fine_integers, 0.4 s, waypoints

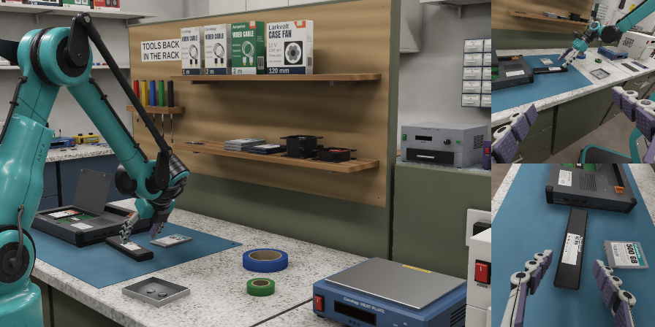R 576 -309 63, 54 41 -73, 61 -80 0, 70. L 442 110 200, 16 -93 -33, -89 -28 36, 116. Camera -830 -598 471, 99 1 -16, 1 -100 -1
57646,-30937,6268,-25798,-8698,-10141,6969,44172,11037,19997,17586,-9769,8919,11599

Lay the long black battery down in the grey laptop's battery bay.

58360,-30346,3114,-25852,-8741,-10097,6972,44171,11036,19998,17581,-9775,8929,11599
